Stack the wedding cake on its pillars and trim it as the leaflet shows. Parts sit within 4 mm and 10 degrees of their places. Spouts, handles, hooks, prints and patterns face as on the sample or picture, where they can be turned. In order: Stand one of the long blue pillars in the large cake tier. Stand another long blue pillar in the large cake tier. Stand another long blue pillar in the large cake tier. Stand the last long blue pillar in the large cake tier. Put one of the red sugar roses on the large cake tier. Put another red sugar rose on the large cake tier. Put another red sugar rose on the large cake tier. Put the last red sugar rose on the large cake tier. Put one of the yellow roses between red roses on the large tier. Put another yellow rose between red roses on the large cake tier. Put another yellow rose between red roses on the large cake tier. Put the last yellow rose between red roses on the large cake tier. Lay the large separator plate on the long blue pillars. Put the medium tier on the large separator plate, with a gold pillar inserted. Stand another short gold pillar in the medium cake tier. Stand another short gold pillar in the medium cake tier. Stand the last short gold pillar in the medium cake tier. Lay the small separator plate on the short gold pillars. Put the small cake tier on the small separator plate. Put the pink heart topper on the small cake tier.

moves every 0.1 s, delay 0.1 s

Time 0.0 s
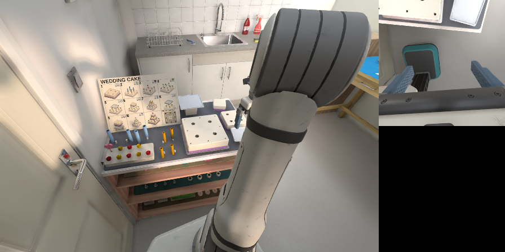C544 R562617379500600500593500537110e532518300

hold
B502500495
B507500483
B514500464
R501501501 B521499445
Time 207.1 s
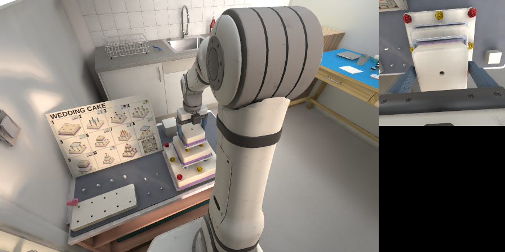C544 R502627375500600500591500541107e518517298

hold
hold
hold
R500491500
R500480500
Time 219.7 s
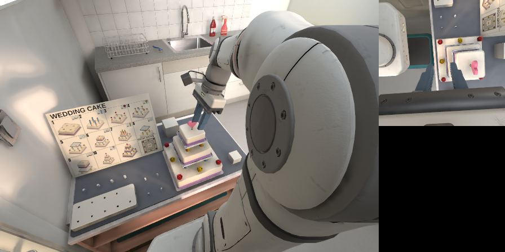C544 R507595349472595489461500592040e523516264

R502502491499500500540
R501501498500500500540
R500500500500500500540
R500500500500500500538
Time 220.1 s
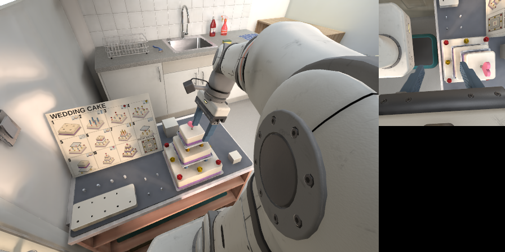C544 R508596345472595488461500592076e522516262

hold
hold
hold
hold
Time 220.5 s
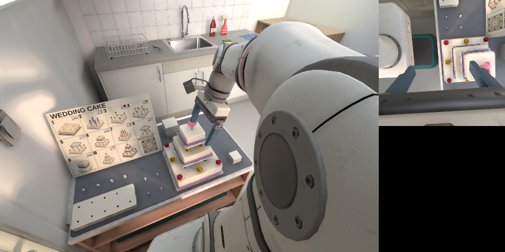C544 R508596345472595488461500592110e522516262

hold
hold
hold
hold
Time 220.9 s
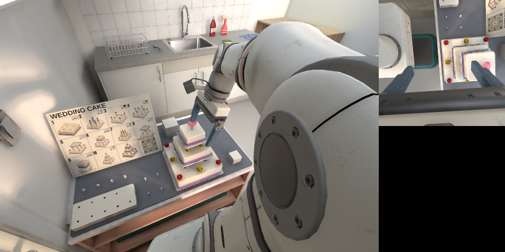C544 R508596345472595488461500592110e522516262

hold
hold
hold
hold
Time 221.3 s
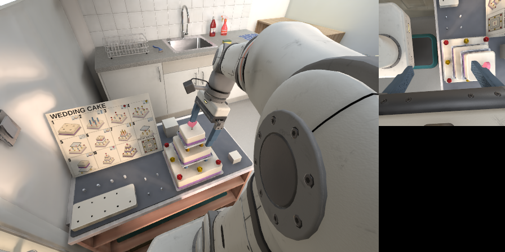C544 R508596345472595488461500592110e522516262

done
